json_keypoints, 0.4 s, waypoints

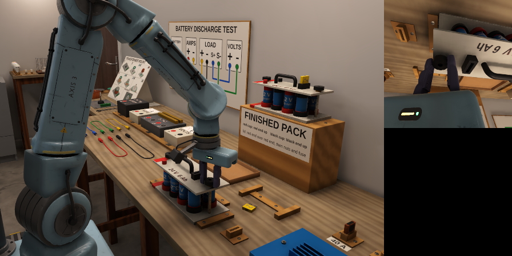R 409 -24 102, 0 0 -100, -37 93 0, 26. Camera -21 -648 467, 51 81 -29, 85 -53 0
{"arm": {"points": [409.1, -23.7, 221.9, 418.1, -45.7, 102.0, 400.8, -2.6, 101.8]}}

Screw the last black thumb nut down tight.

{"arm": {"points": [420.9, -24.3, 221.8, 412.7, -40.5, 101.8, 430.7, -8.2, 101.9]}}
